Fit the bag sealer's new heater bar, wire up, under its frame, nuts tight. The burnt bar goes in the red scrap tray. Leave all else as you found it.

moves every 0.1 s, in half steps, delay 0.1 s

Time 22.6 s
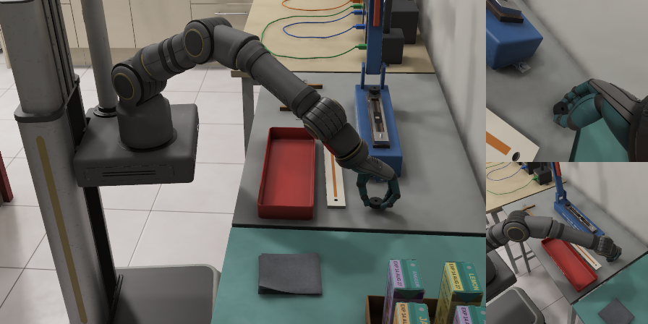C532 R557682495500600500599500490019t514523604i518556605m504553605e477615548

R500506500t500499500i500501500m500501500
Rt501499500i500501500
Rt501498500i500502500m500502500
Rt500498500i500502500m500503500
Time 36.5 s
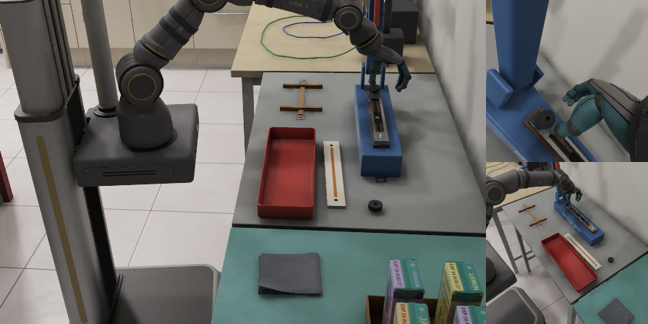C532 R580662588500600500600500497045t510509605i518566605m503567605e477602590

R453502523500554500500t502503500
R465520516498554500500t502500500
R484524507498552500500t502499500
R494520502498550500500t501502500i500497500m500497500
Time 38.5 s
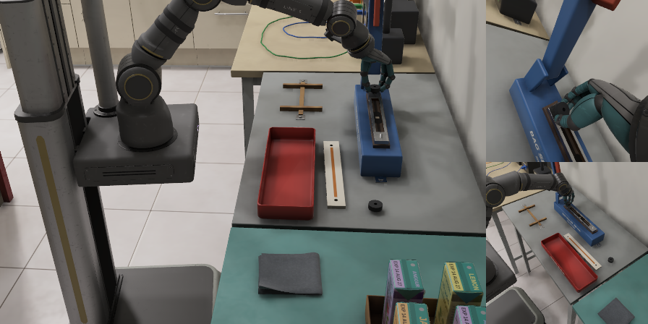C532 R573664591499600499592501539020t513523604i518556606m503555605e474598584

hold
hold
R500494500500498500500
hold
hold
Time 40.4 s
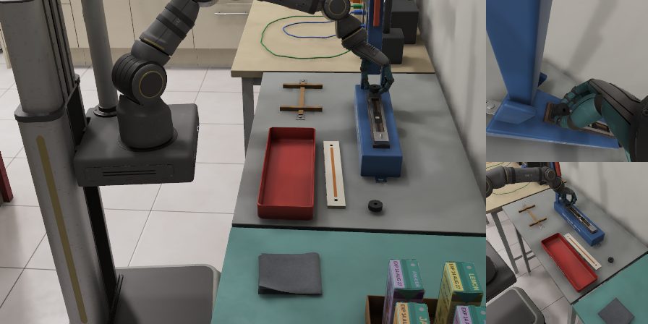C532 R573664592500600500586500450024t512522605i519557606m504560605e472603607

Rt502515496i499489497m500496499
hold
R500498496500494500500i499488496m500497499
R500500496500460502500
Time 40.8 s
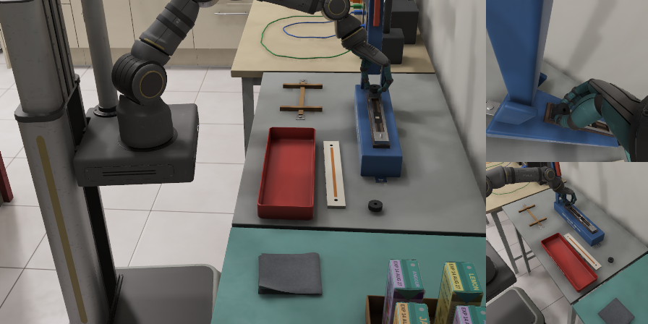C532 R573664592500600500586500448021t513524604i518556606m504557605e472604607

R500500496500422502500t502514496i499489497
R500500496502392502500
R500498496500378500500
R500496498500374498500
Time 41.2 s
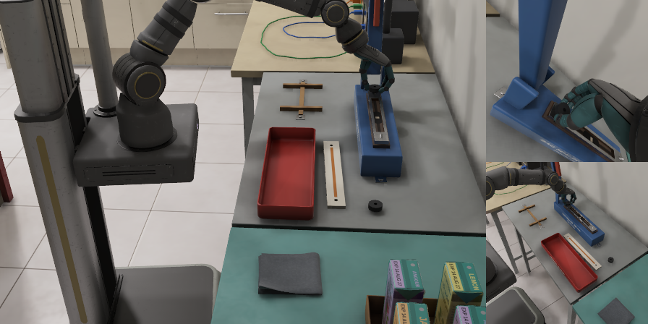C532 R573665592499600500599501485020t514524604i518556606m504556604e471599599

R500496498502372498500
R502496498502372498500
R502494498504376498500
R502494498504410498500
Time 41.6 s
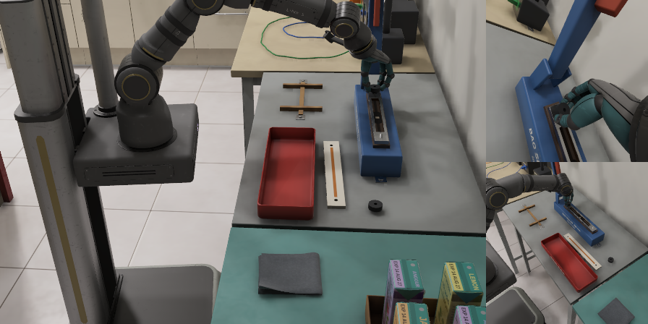C532 R573664591499600499586502551020t513524604i518556606m504557604e475600581

R502492498504448498500
hold
hold
R500498500t500514496
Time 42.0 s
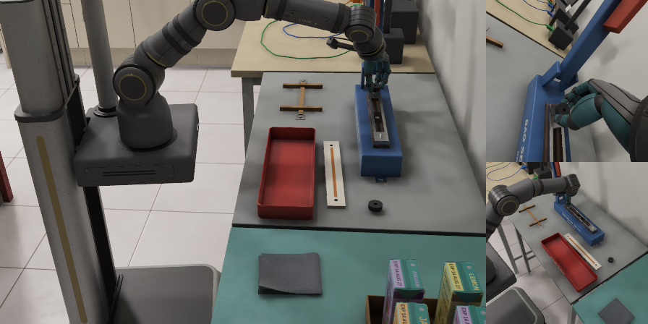C532 R573664591500600500566500575020t513524604i518556606m504557605e481606575

hold
hold
hold
R502494500
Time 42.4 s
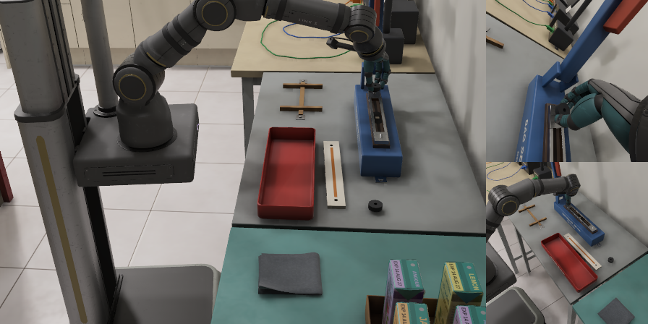C532 R573664591500600500566500575020t513524604i518556606m504557605e481606574

R502490500
R500484500
R498482500
R492478498500502500500
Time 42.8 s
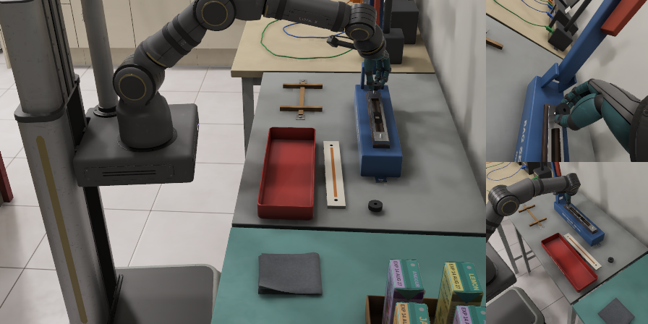C532 R573662591500600500566500575020t512524604i518556606m504557605e481606575

R480478497500506500500
R460488496500520500500
R442502493500534500500
R425518488500546500500
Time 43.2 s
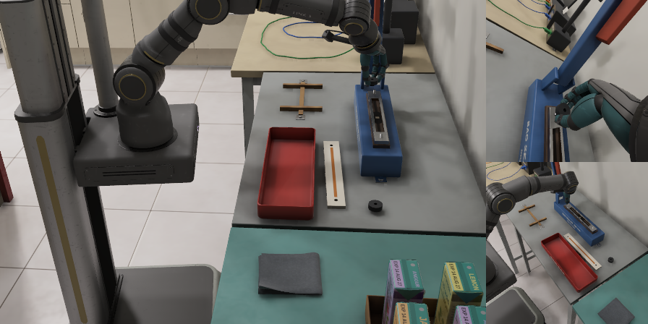C532 R570659591500600500570500571020t512524604i518556606m504557605e477602575

R419530485500550500500
R417538481500550502500
R419544479500550502500
R422548475500550502500
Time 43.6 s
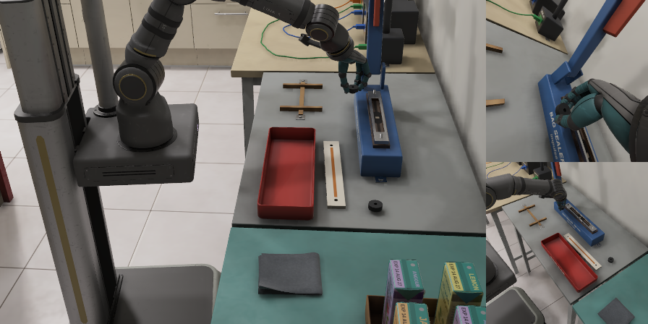C532 R557664589501600500586499550020t512524604i518556606m504557605e464592577

R426552474500550500500
R432552476500550500500
R439552478498548500500
R451550481498542502500
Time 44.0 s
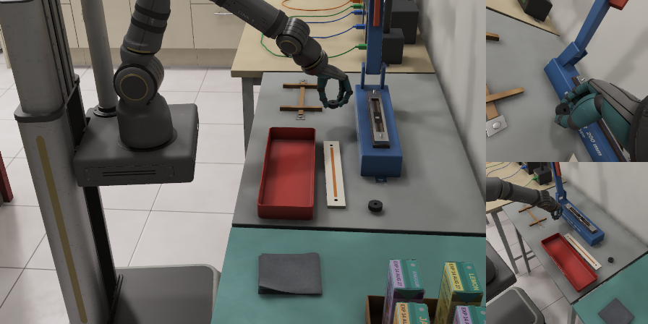C532 R546672585501600500597499524020t512524604i518556606m504557605e454587580

R463548486500532502500t503513496
R477544491
R488540495
R494530496
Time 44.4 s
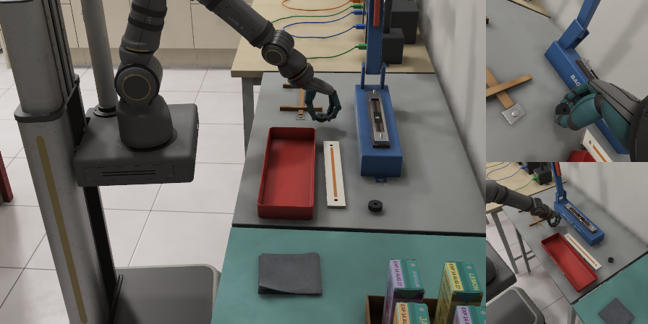C532 R540680583500600500600500508020t513524604i518556606m504557605e451586581

R498520498t502510498i500491498
R500510498t500503499i500497499m500499500
Rt500499500i500501500m500501500
R502502498t500499500m500502500
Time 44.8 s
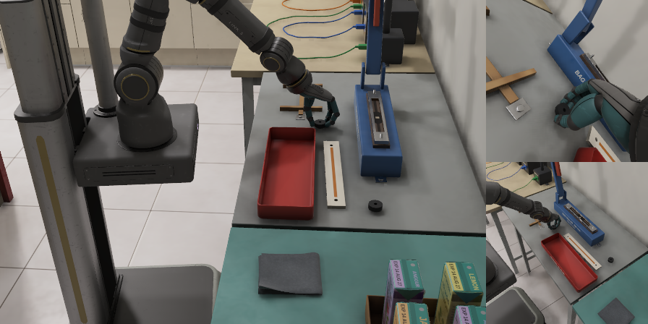C532 R539683583500600500600500507022t513523604i518557606m504557605e452587580

Rt500499500i500502500m500502500
Rt500498500i500502500m500503500
R500500500t500494500i500507500m500506500
Rt500493500m500506500
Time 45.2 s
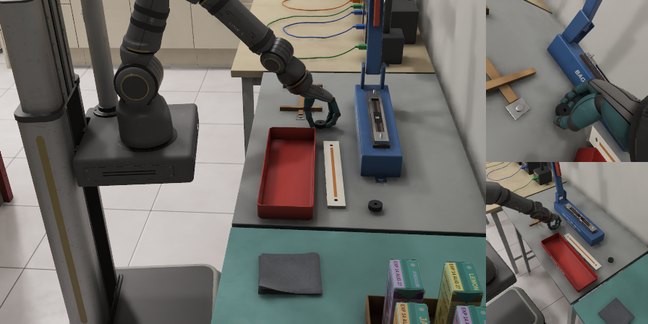C532 R539683583500600500600500507026t512521604i518559606m504560605e453587580

R500500500m500503500
hold
R502498498
R506480496500504500500i499500499
R511456489500506500500
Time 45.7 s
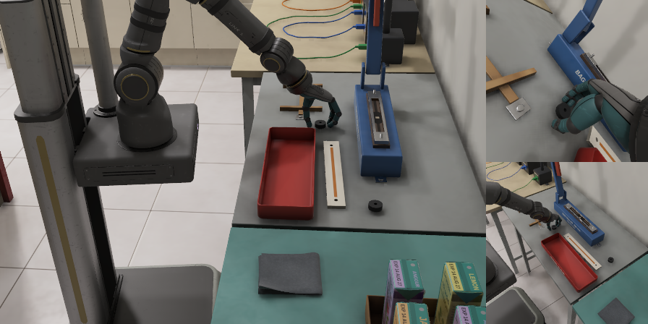C532 R539683583500600500600500507037t512515604i518565606m503564605e453587580

R526430472500510500500
R543416453500510500500
R562414436500512500500
R578420429498512500500
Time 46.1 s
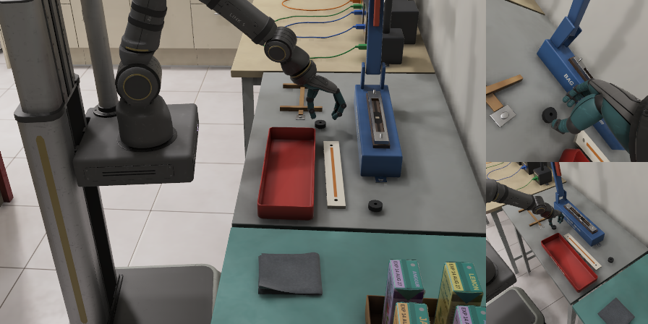C532 R542675580500600500600500503038t512514604i517565605m503564605e450586581

R592434432498512500500
R605448442500510500500
R607472454500510500500e586542503
R600494464500510498500
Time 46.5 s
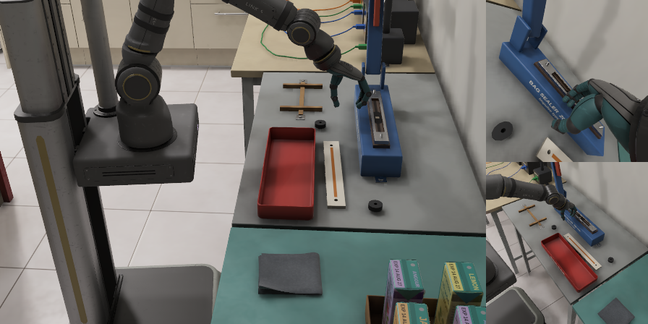C532 R554664570500600500600500498038t512514604i517565605m503564605e458589581

R575520478500510498500
R545536487500510498500
R522538493500508498500
R508530498t500502500i500499500m500498500
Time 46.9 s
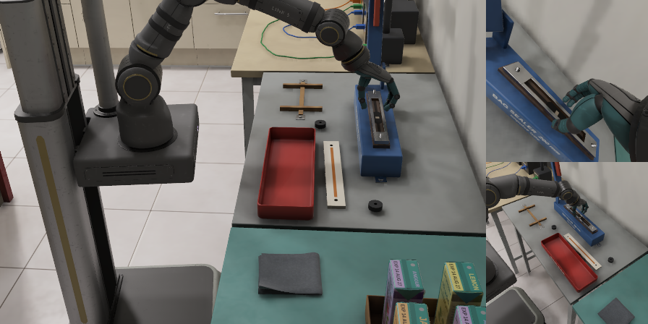C532 R569664565499600500600501491038t512514604i517565605m503564605e470596581

Rt500505500i500496500m500496500
R500510500m500496500
Rt500505500i500496500m500496500
Rt500504500i500496500m500496500
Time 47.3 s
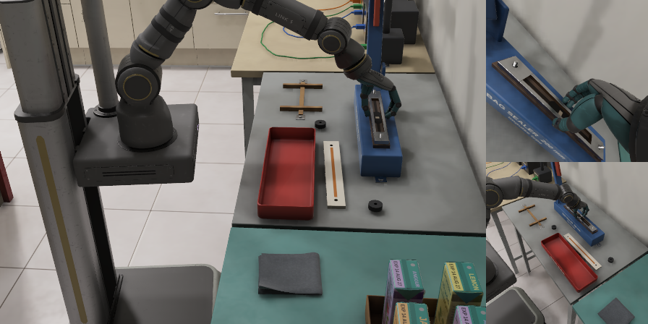C532 R570668564500600500599500489031t512518605i517562605m504561605e471597581

Rt500499500i500496500m500496500
Ri500496500m500501500
R500498500t501507499i500498500m500499500
R500496500t502517496i500494498m500497499
R500492500t502523493i500489497m500493498
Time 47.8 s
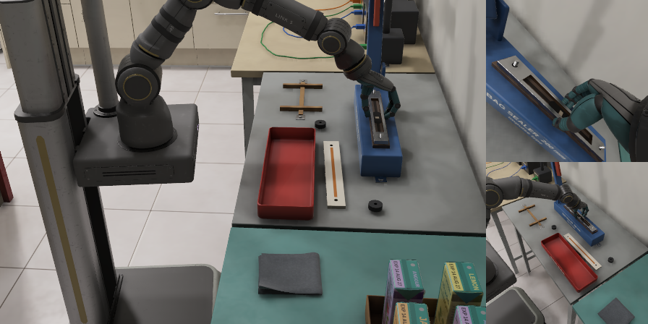C532 R570668564500600500599500489028t512518605i517558605m503559605e471597581

R500490498t502520494
R500488498i500487496m500492497
hold
hold
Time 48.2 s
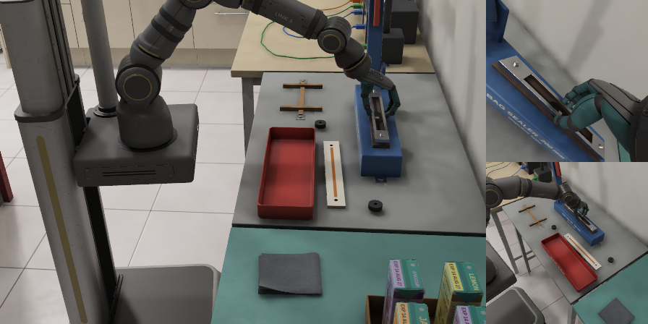C532 R570667564500600500599500489025t513522604i518559605m503559605e471597581

R500496500
hold
hold
hold
R500496500
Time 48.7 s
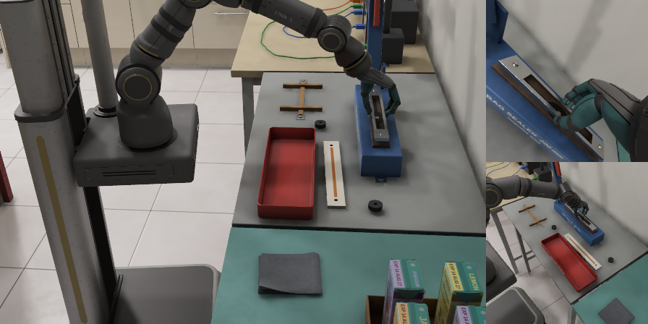C532 R570666564500600500599500489025t513521604i518558605m503559605e471596582

R500494502
R500490502
R500488500
R500486500
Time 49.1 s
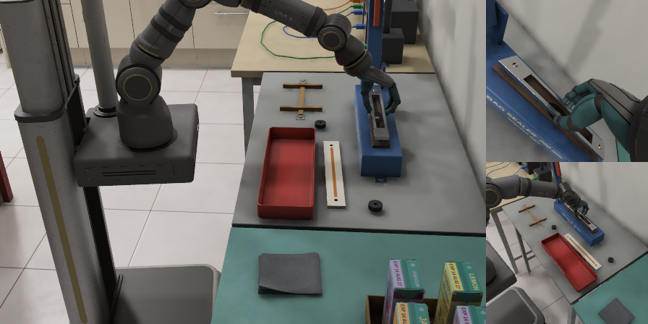C532 R570666565500600500599500489025t513521604i518558605m503559605e471596582

R500484500
R500482500
R500482500
R500482500
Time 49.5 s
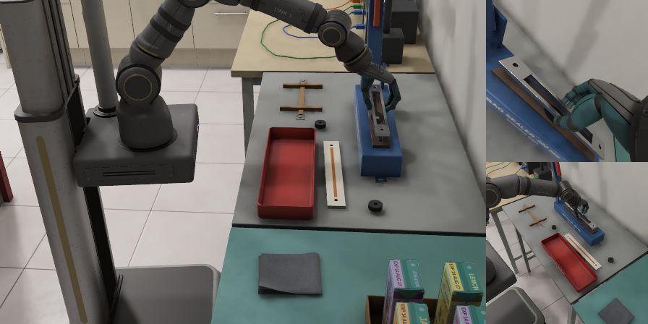C532 R570663565500600500599500489025t513521604i518558605m503559605e470596582

R500486498
R500488498
hold
hold
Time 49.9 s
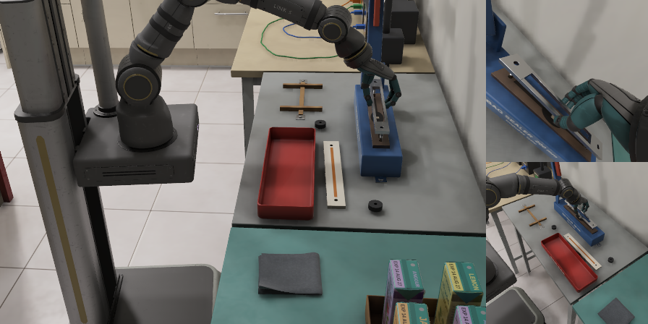C532 R570661565500600500599500489025t513521604i518558605m503559605e470596582

hold
hold
R483492511
R461486524
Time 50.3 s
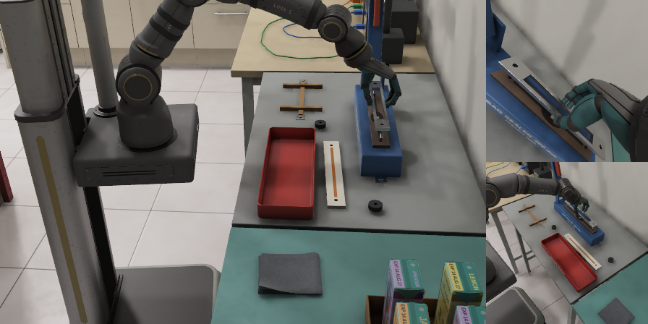C532 R570661565500600500599500489025t513521604i518558605m503559605e470595582

R431490546
R410500563
R401514582
R403522596
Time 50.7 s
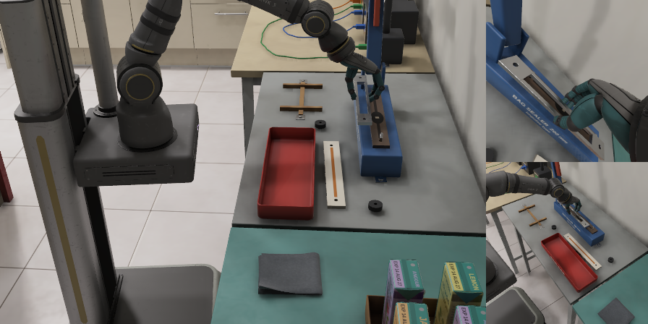C532 R560660572501600500599499489025t513521604i518558605m503559605e461591584

R414528607500500502500t501520494i499488497m501493498
R427532616
R437534622
R445536625
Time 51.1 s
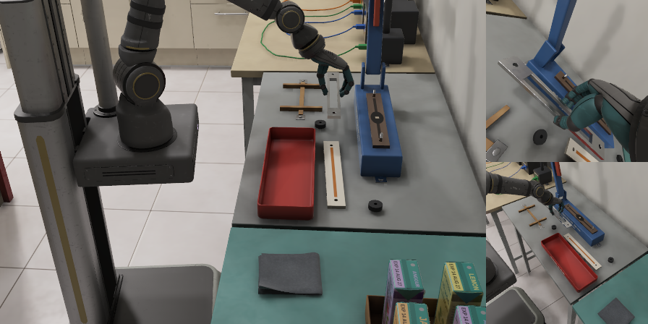C532 R546665589500600500599499489025t513521604i517558605m504559605e449586586

R449536627
R451538625
R455542615
R460546601
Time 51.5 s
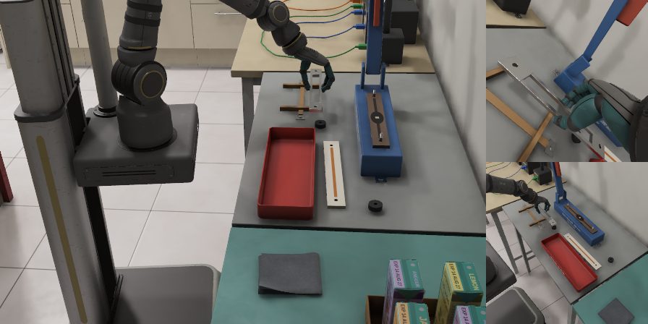C532 R538671609500600500599500489025t513521604i517558605m504559605e446585589

R470550572
R481550545
R491540521
R496526508t501515496i500490498m500494499
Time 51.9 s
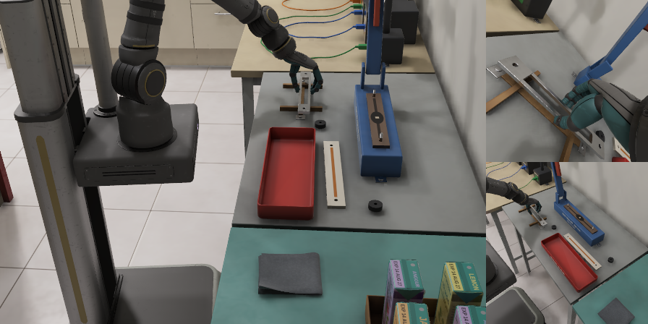C532 R533679621500600500599500489025t513521604i517558605m504559605e447587595

R500514502t500505499i500497499m500498499
Rt500499500i500501500m500501500
Rt500499500i500501500
Rt500499500i500502500m500502500
Rt500498500i500502500m500503500
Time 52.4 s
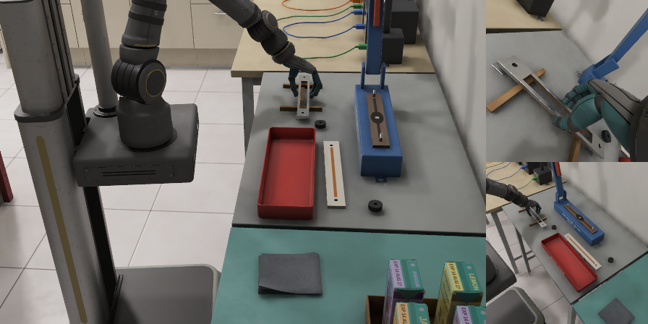C532 R533681621500600500599500489029t512519604i518560605m504560605e448588597

Rt500494500i500505500m500505500
hold
hold
Ri500501500
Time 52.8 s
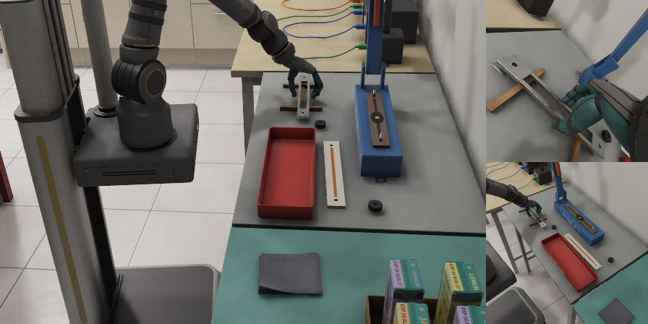C532 R533681621500600500599500489038t512514605i518565605m504565605e448588597

Rm499500500
R502498498
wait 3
R507478488
R517460475i500501500
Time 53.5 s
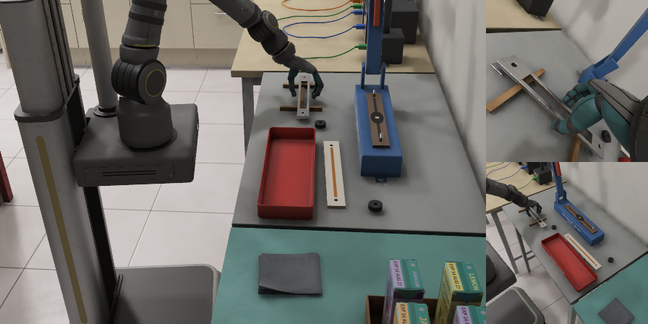C532 R533681621500600500599500489039t512513604i518565605m503565605e448588597

R535446446
R551448419t500499500m500501500
R568456396
R573464385i500501500
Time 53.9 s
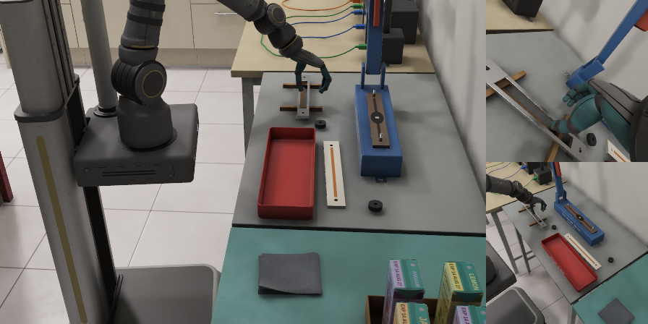C532 R538673613500600500599500489040t512513604i518566605m503566605e448586593

R577470383
R577472381m500501500
R577472381
R577472381t500499500i500501500
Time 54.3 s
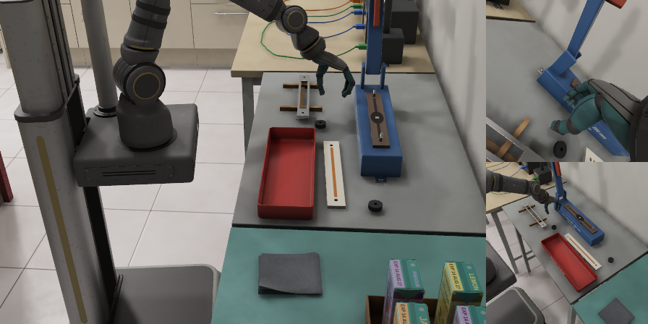C532 R550669595500600500599500489042t512512604i518566605m503567605e453587589

R577472381
R575474381
R572484390
R562498402
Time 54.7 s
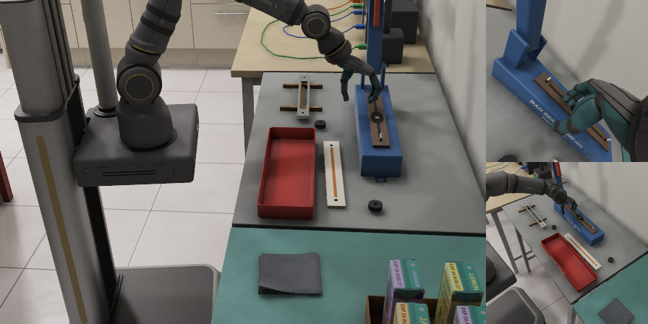C532 R562664576499600500599501489043t512512604i518567605m503567605e462591584

R546520429
R527536454
R513538477
R506528492t501503500i500497500m500497500
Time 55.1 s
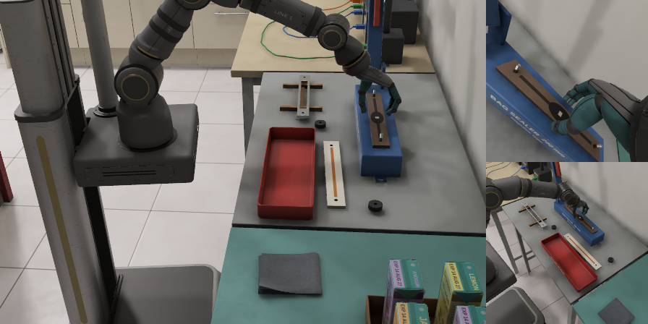C532 R570667565500600500599500489043t512512604i518567605m503567605e470596579

R502516498t501505500i500495500m500495500
R500508500
Rt500505500i500495500m500495500
R500502500t500499500i500495500m500495500
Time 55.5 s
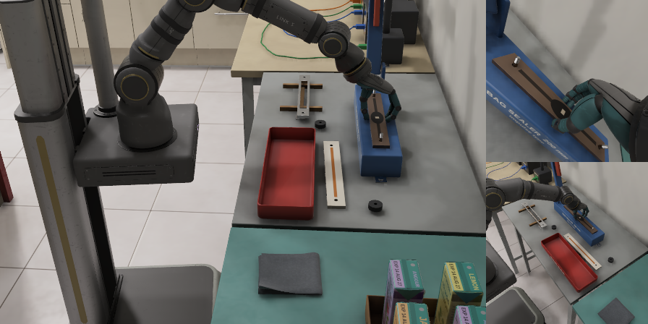C532 R570670564500600500599500489035t513515605i518563605m503563605e471597578

Rt500499500i500501500m501500500
Rt500508498i500497499m500498499
R500500500t501517496i500492498m500497498
R500496500t502522495i500488497m500494498
R502492498t502519495i499488497m500493498
R500490498t502519495i499487497m500492498
R500490498
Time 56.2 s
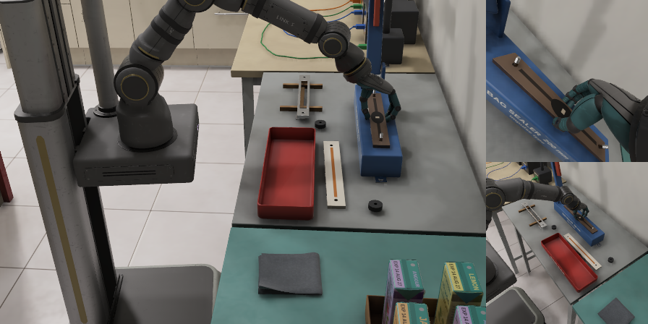C532 R570670564500600500599500489031t513518604i518561605m503562605e471597578

R500492500
R500494500
hold
hold
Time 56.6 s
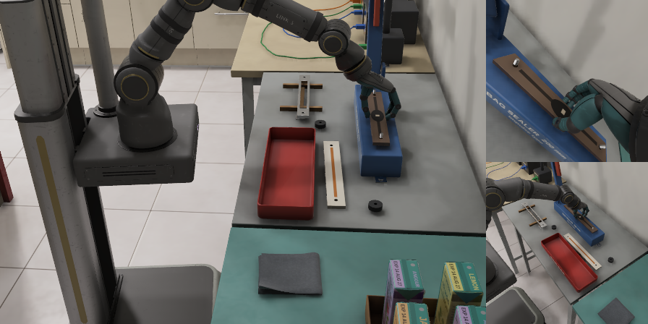C532 R570669564500600500599500489031t513518604i517561605m503561605e471597578

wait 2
R500496498
R500494498
R500488498
R500484500
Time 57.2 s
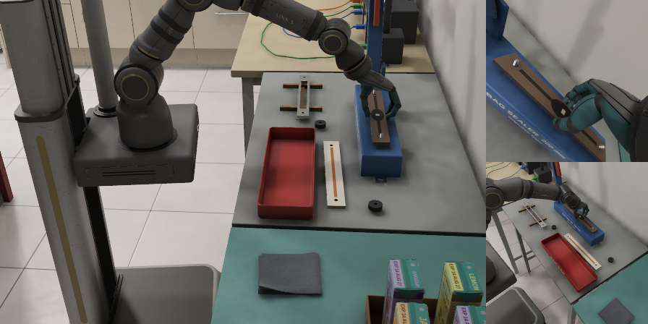C532 R570668564500600500599500489031t513518604i517561605m503561605e471596578

R500482500
R502480500
R502480500
R500480500
